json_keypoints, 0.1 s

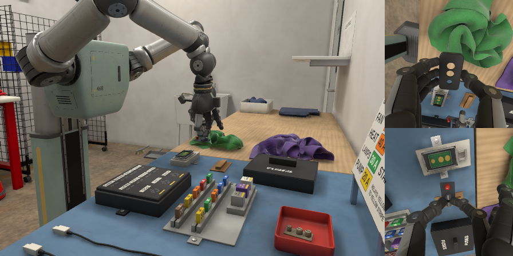R 513 -7 106, 2 11 -99, 14 98 11, 4, tips 0 -13 145, 23 90 138, 0 9 146, -23 92 138. L 443 192 116, -4 0 -100, 99 14 -4, 36, tips 0 29 145, 23 -24 146, 0 -24 146, -23 -24 146. Base. Camera 793 -901 324, -33 92 -20, 94 34 1
{"right": {"points": [510.5, -20.8, 225.0, 511.0, -19.3, 104.4, 514.4, 4.5, 107.2], "thumb": [0.0, -12.5, 145.2], "index": [23.0, 90.4, 138.0], "middle": [0.0, 9.4, 146.4], "ring": [-23.0, 92.1, 137.8]}, "left": {"points": [447.9, 192.4, 236.4, 470.9, 196.2, 115.4, 415.9, 188.4, 117.5], "thumb": [0.0, 29.5, 144.8], "index": [23.0, -23.9, 146.4], "middle": [0.0, -23.8, 146.4], "ring": [-23.0, -23.7, 146.5]}, "base": [0.0, 0.0, 0.000]}

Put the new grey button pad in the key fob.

{"right": {"points": [505.7, -19.9, 228.3, 505.8, -16.3, 107.9, 505.5, 3.6, 110.2], "thumb": [0.0, -8.5, 143.8], "index": [23.0, 90.5, 137.9], "middle": [0.0, 4.4, 144.5], "ring": [-23.0, 95.6, 135.0]}, "left": {"points": [447.6, 192.4, 236.5, 463.4, 195.3, 115.8, 422.9, 189.5, 117.3], "thumb": [0.0, 5.1, 136.6], "index": [23.0, -9.4, 141.7], "middle": [0.0, -9.2, 141.7], "ring": [-23.0, -9.1, 141.7]}, "base": [-0.1, 0.0, 0.000]}
